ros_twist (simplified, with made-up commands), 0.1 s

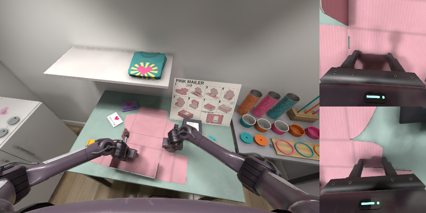R 449 -60 15, 14 4 -99, -10 -99 -6, 52. L 407 186 17, 25 -5 -97, -20 -98 0, 80. Base. Camera 123 0 836, 62 2 -78, 2 -100 0

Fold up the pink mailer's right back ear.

right_twist: {linear: {x: 0.002, y: -0.003, z: 0.004}, angular: {x: -0.04, y: -0.35, z: -0.06}}
right_gripper: {position: 0.050}
left_twist: {linear: {x: 0.000, y: 0.000, z: 0.000}, angular: {x: 0.00, y: 0.00, z: 0.00}}
left_gripper: {position: 0.080}
cmd_vel: {linear: {x: 0.000, y: 0.000}, angular: {z: 0.00}}
